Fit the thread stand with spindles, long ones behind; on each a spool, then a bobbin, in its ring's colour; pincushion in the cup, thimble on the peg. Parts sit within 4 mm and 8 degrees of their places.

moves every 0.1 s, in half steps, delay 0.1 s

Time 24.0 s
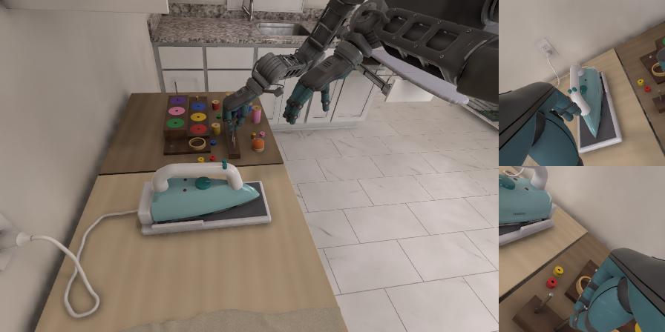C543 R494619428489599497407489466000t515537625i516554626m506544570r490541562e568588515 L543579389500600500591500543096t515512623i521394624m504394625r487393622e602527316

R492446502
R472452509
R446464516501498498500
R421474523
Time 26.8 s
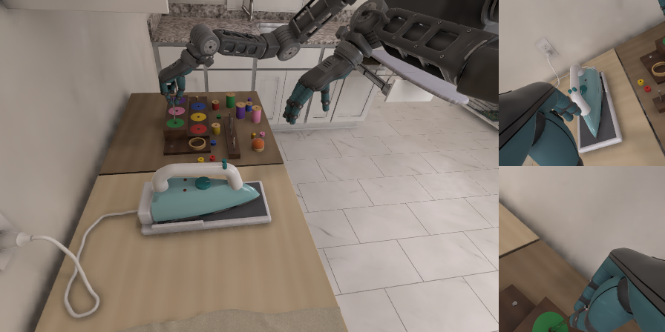C543 R442608444490599498407489466000t515537625i516554626m506544570r490541562e540575510 L543579389500600500590500543096t515512623i521394624m504394625r487393622e602527316

R500504500
hold
hold
hold
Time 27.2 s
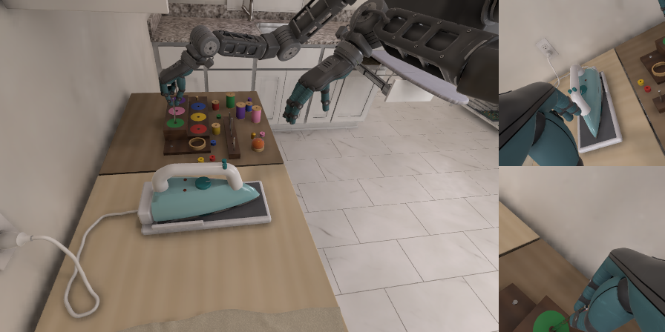C543 R442608444490599498407490466000t515537625i516554626m506544570r490541562e540575509 L543579389500600500590500543096t515512623i521394624m504394625r487393622e602527316

R496508495504500493500
R491516492509500489500
R491518492507500492500
R497518498
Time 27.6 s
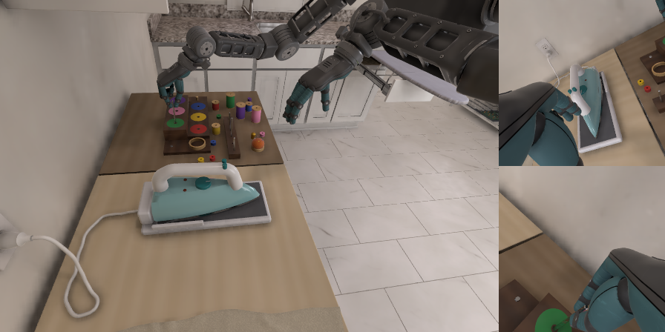C543 R440611443495600502406496466000t515537625i516554626m506544570r490541562e537573506 L543579389500600500590500543096t515512623i521394624m504394625r487393622e602527316

R502514501
hold
hold
hold
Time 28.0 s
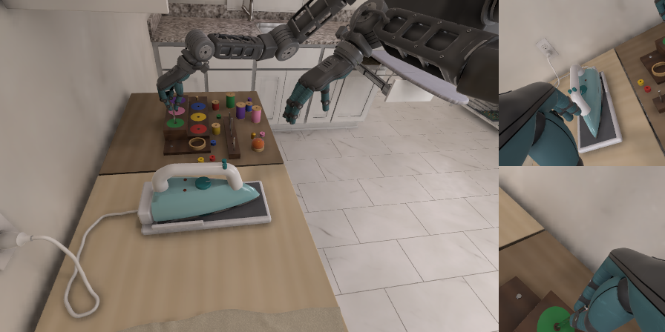C543 R440612443495600502406496466000t515537625i516554626m506544570r490541562e538574506 L543579389500600500591500543096t515512623i521394624m504394625r487393622e602527316

Rt500504499i501497499m500500499
Rt500501500i500499500
Rt500499500i500501500m500500501
R500496500t500496500i499503500m500500501
R500484500t500495500i499505500
R500464500t500494500i499508500m500500502r500499502
